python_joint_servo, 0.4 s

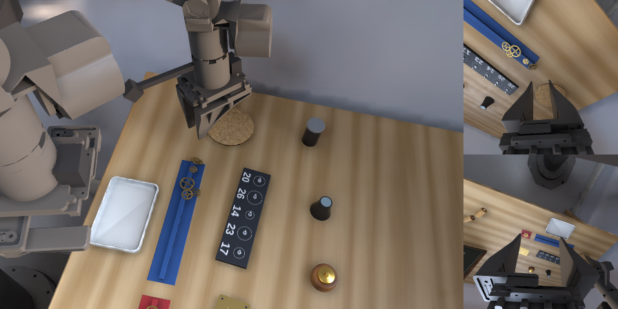R joints 38 25 84 70 90 34, 324 -65 223, 3 1 -100, -6 100 1, 75. L joints 10 52 76 43 85 42, 510 179 66, 14 -12 -98, -52 83 -17, 31. Camera 510 -250 633, 9 55 -83, 100 -3 9
right.servo_j([0.659, 0.431, 1.465, 1.217, 1.577, 0.602])
right.gripper.move(0.075)
left.servo_j([0.167, 0.909, 1.326, 0.752, 1.480, 0.740])
left.gripper.move(0.031)

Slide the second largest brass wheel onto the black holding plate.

left.servo_j([0.195, 0.990, 1.286, 0.689, 1.480, 0.826])
